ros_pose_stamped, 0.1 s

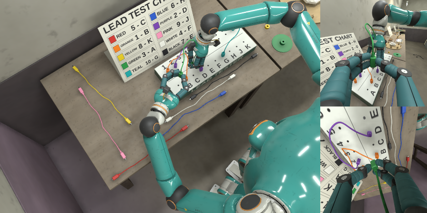R 544 -124 163, 5 26 -96, -86 50 9, 2, tips 0 -12 145, 12 12 147, -12 4 145. L 519 -2 276, 20 -97 -15, -98 -20 0, 9, tips 0 12 144, 12 -14 146, -12 -14 147. Base. Camera 266 413 1351, 21 -24 -95, -77 -63 0
right_pose: {position: {x: 0.5439, y: -0.1244, z: 0.1630}, orientation: {x: -0.488, y: 0.863, z: 0.102, w: 0.084}}
right_gripper: {position: 0.0024}
right_thumb: {thumb_x: 0.0000, thumb_y: -0.0116, thumb_z: 0.1451}
right_index: {index_x: 0.0115, index_y: 0.0115, index_z: 0.1474}
right_middle: {middle_x: -0.0115, middle_y: 0.0044, middle_z: 0.1450}
left_pose: {position: {x: 0.5188, y: -0.0022, z: 0.2758}, orientation: {x: 0.586, y: -0.480, z: 0.505, w: 0.412}}
left_gripper: {position: 0.0090}
left_thumb: {thumb_x: 0.0000, thumb_y: 0.0117, thumb_z: 0.1436}
left_index: {index_x: 0.0115, index_y: -0.0143, index_z: 0.1458}
left_middle: {middle_x: -0.0115, middle_y: -0.0145, middle_z: 0.1467}
base: {forward: 0.0000, left: 0.0000, turn_left: 0.000}

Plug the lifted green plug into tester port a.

right_pose: {position: {x: 0.5770, y: -0.1400, z: 0.1659}, orientation: {x: -0.484, y: 0.867, z: 0.095, w: 0.068}}
right_gripper: {position: 0.0000}
right_thumb: {thumb_x: 0.0000, thumb_y: -0.0020, thumb_z: 0.1412}
right_index: {index_x: 0.0115, index_y: -0.0025, index_z: 0.1414}
right_middle: {middle_x: -0.0115, middle_y: 0.0024, middle_z: 0.1440}
left_pose: {position: {x: 0.5298, y: 0.0063, z: 0.2428}, orientation: {x: 0.607, y: -0.454, z: 0.523, w: 0.390}}
left_gripper: {position: 0.0000}
left_thumb: {thumb_x: 0.0000, thumb_y: 0.0030, thumb_z: 0.1399}
left_index: {index_x: 0.0115, index_y: -0.0063, index_z: 0.1429}
left_middle: {middle_x: -0.0115, middle_y: -0.0092, middle_z: 0.1450}
base: {forward: 0.0000, left: -0.0001, turn_left: 0.000}
